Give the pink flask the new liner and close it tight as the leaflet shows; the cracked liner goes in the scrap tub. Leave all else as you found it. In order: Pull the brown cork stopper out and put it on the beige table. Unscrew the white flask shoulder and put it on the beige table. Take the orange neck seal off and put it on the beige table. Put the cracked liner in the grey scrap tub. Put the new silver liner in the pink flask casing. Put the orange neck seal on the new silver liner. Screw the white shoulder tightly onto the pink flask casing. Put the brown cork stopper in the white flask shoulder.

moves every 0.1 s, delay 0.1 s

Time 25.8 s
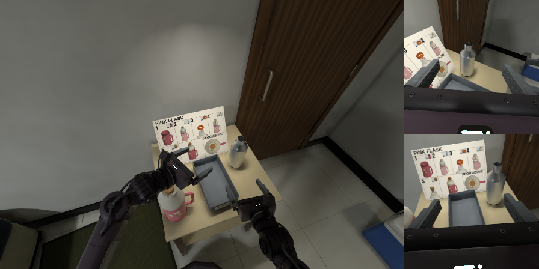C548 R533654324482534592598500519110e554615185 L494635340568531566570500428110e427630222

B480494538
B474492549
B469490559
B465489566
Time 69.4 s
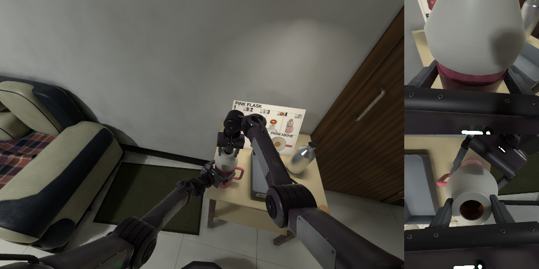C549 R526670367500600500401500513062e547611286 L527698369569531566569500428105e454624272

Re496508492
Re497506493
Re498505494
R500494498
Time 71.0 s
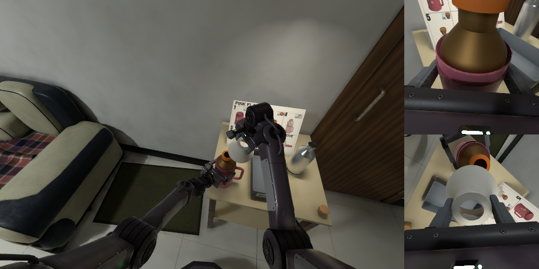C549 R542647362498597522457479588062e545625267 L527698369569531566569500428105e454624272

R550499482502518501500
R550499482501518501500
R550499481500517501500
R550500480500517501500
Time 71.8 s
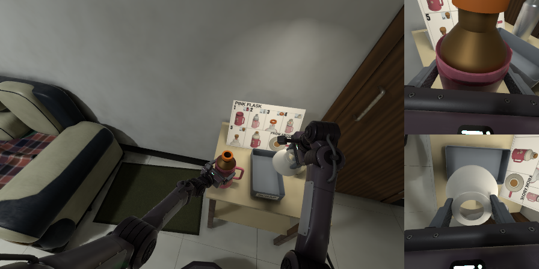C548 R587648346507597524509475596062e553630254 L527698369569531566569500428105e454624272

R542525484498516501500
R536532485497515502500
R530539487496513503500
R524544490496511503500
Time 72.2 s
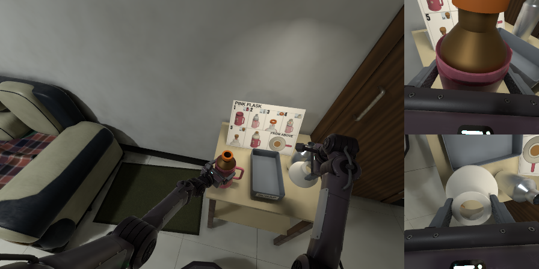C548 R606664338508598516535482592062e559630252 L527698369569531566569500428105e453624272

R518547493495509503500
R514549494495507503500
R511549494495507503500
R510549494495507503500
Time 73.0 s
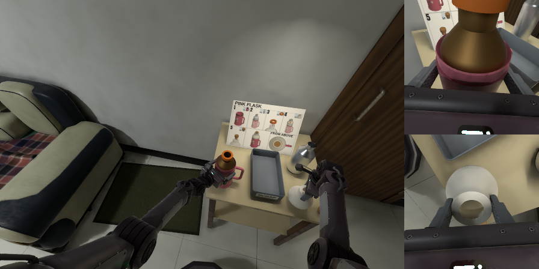C549 R618707334501600501555499584062e569626259 L527698369569531566569500428105e453624272

R500524498
R499513499500500499520
R498505499
hold
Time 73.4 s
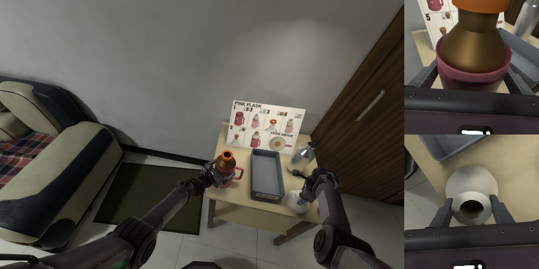C549 R618717334500600500555500583062e574622265 L527698369569531566569500428105e453624272

hold
hold
hold
hold
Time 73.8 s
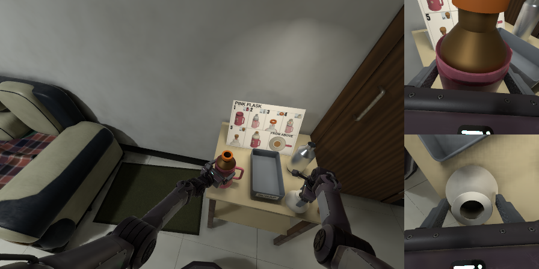C549 R618717334500600500555500583082e574622265 L527698369569531566569500428105e453624272

hold
hold
hold
R498498499
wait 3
R499489499
R498479499501500500500
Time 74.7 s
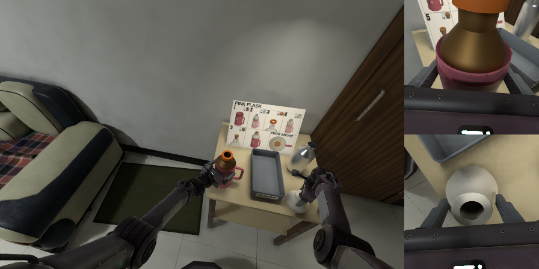C549 R618716334501600500555500583082e573622264 L527698369569531566569500428105e453624272

R493472500503501499500
R486469502505503497500e479513482
R476469505510505495500e471515476
R468470507514507494500
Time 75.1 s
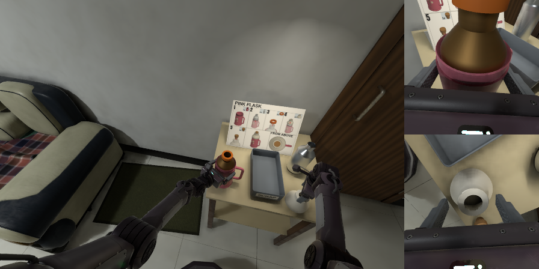C549 R612703336505599509559490580082e563629255 L527698369569531566569500428105e453624272

R463469508517509495500
R462468510519509496496
R461467511520508498500
R460467511520508500500
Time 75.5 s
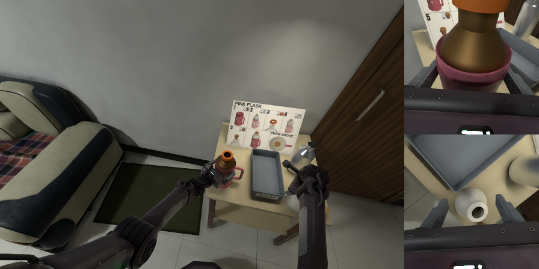C548 R597689341514593535567466566082e549633240 L527698369569531566569500428105e454624273

R460468510520508502506
R459469511518507504500e478498478
R457470511516507507500e493499480
R455473511513507510500e501500484
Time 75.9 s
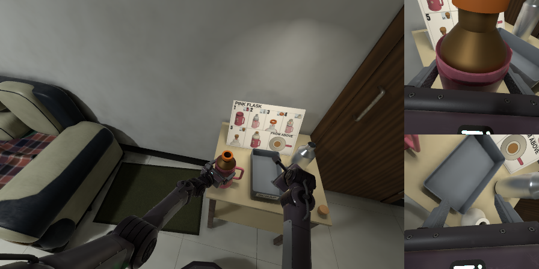C548 R579676346514581557576455546078e540632230 L527698369569531566569500428105e454624273

R454476512509506512500e501500493
R453479512506506513500e500500502
R452482512502506514500e498500510
R452485512498506515500e501501517
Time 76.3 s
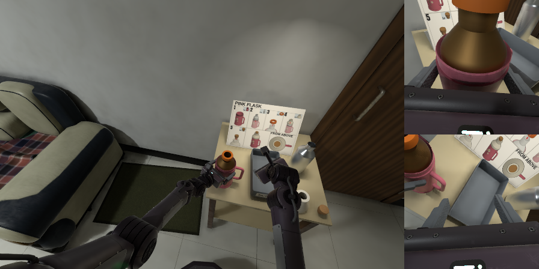C548 R559666352505577563588467534078e539632228 L527698369569531566569500428105e454624273

R451487512495507515500
R452489512492508514500
R454489512491507512500
R457489510492507510500
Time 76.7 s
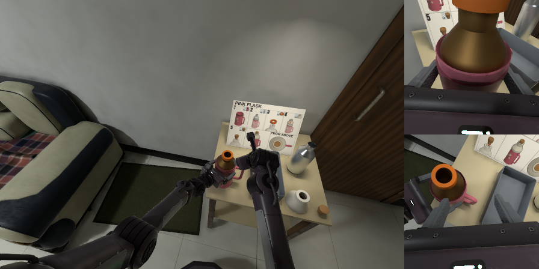C548 R538662358495584555596490525078e539632240 L527698369569531566569500428105e454624272

R467491507494506508500e502497525
R478494504496504505500
R490497501
R497498499499500501500
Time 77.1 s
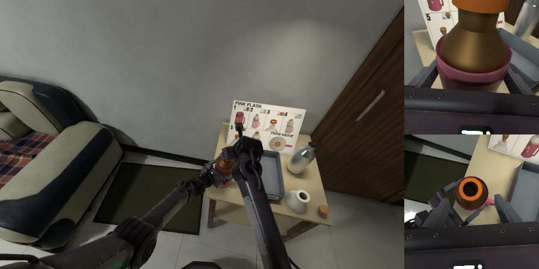C549 R527659361491586550598499518078e541631246 L527698369569531566569500428105e454624272

hold
hold
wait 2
R500500499
R501500499
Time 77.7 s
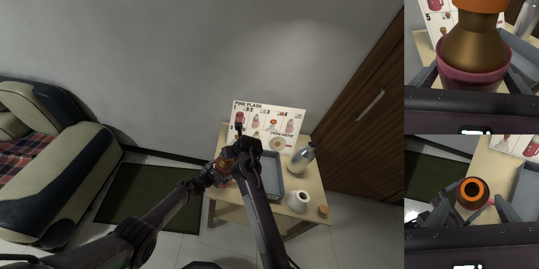C549 R527659361491587549598500519078e540631247 L527698369569531566569500428105e454624272

hold
hold
hold
R498507503
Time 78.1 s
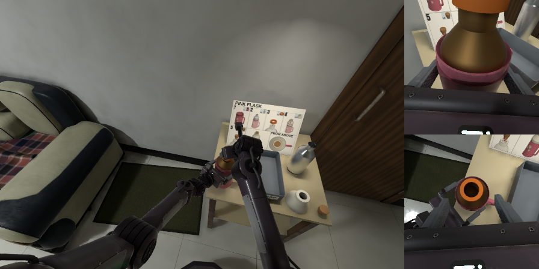C549 R528659361491587549598500519078e540631247 L527698369569531566569500428105e454624272

R498515508e499498507
R497520512e503498509
R497522513e501497511
R498519511e501498511
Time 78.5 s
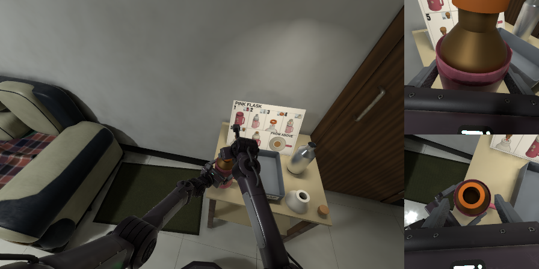C549 R527669367491587549598500519078e540630250 L527698369569531566569500428105e454624272

R498513507501500500464e503499509
R499507502e503499506
R499501500
hold
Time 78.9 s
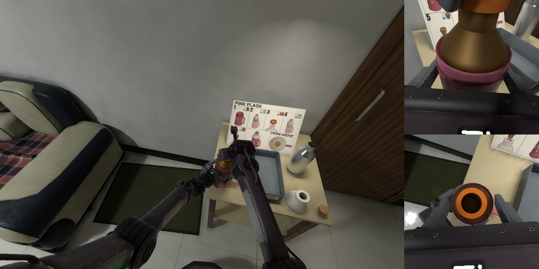C549 R526673369491586549598500519075e541630251 L527698369569531566569500428105e454624272

R500499499
hold
hold
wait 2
Re503499504
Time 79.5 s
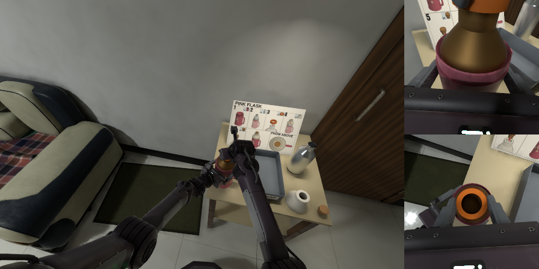C549 R526673369491586549598500519052e541630252 L527698369569531566569500428105e454624272

Re510500505
Re515500506
Re516500506
R500495499e513499506
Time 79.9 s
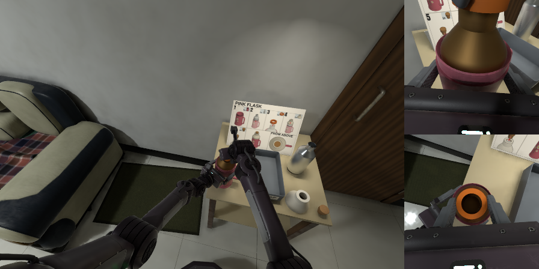C549 R526673369491586549598499519052e548630252 L527698369569531566569500428105e454624272

R499487498e508499506
R500481496502499501500e503500501
R502481492505497501500e499502490
R505485485510493503500e495505474
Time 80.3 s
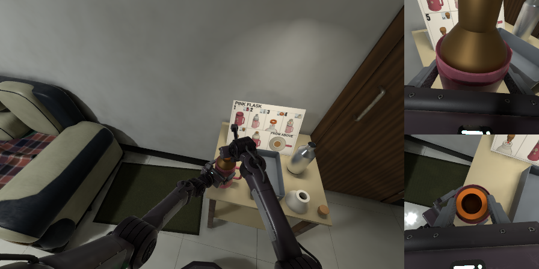C549 R527667368490585551598500520052e550631250 L527698369569531566569500428105e454624272

R510488476516488505500
R515492468516484505500
R518497464510482504500
R516506466504483502500
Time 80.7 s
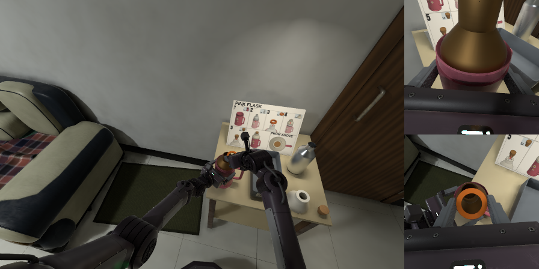C548 R532663357474572564592500539052e542632233 L527698369569531566569500428105e454624273

R511519474499487500500
R506531484496492498500
R502541493495496497500
R500547497495499496500
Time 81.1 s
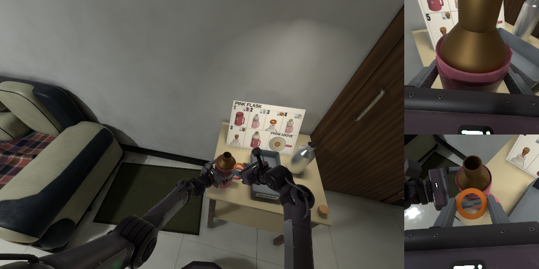C548 R536673348464574557584500554052e545633232 L527698369569531566569500428105e454624273

R500550498495500496500
R500551498494501496500
R500552499494501496500
R499554499494500495500
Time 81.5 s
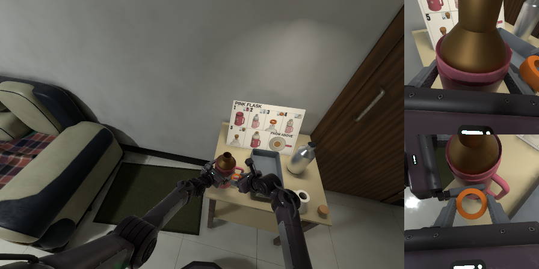C548 R537696348468580550584500554053e550633235 L527698369569531566569500428105e454624273

R499553499494500495500
R500549499495500496500
R500545498497500497500
R500537498498500498500
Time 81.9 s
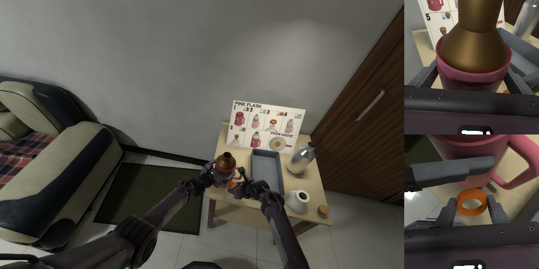C549 R536719348472586543584500554052e553632245 L527698369569531566569500428105e454624272

R500526498
R499515499500501500520
R502511496
R503509494
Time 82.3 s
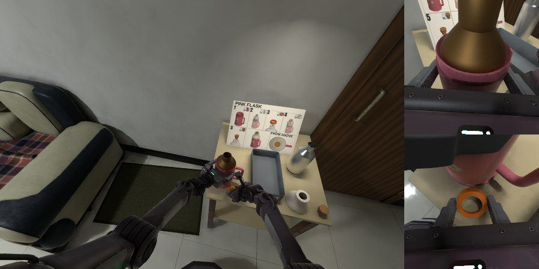C548 R536728350473586544584500554053e554631251 L527698369569531566569500428105e454624273

hold
hold
hold
hold
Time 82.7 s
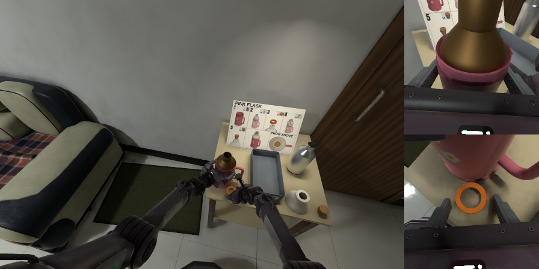C548 R536730348473587542585500553072e553631251 L527698369569531566569500428105e454624273

R498498499
hold
hold
hold
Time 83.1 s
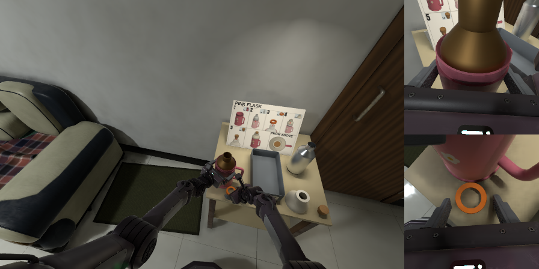C549 R536730348473587542585500553072e553631251 L527698369569531566569500428105e454624273

R502491495
R504482491
R505472491502500501500e499505476
R503462493504500503500e497504474
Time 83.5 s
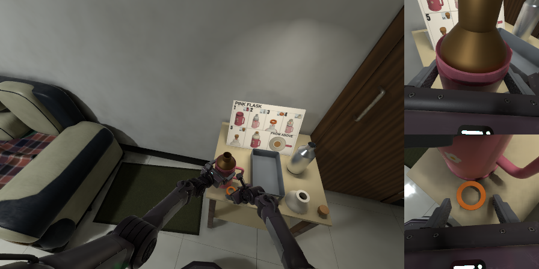C549 R538725345473586543585500553072e553632242 L527698369569531566569500428105e454624272

R501455495506499504500e497502476
R500452498507500504500
R498451500507500505500
R498450500508500505495
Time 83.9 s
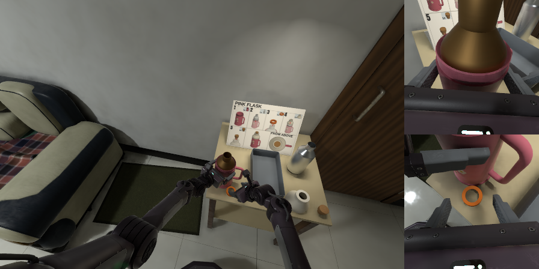C548 R538705344469580550585500553072e551633232 L527698369569531566569500428105e454624273

R499449500508500505500
R498449499508500505500
R498451499507500505505e491500496
R497453502506501505500e489500499
